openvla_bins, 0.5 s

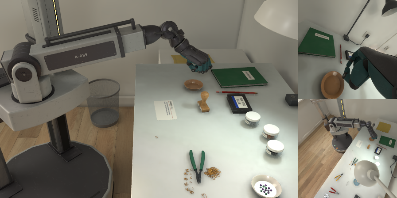R 216 -106 1264, 19 79 59, 89 12 -44, 0, tips 18 39 103, 20 53 102, 6 34 79, -9 30 72, -18 31 64. Camera 699, 0 -83 -56

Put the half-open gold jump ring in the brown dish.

127 148 154 126 115 139 0 128 128 128 128 128 128 128 128 128 128 128 128 128 128 128
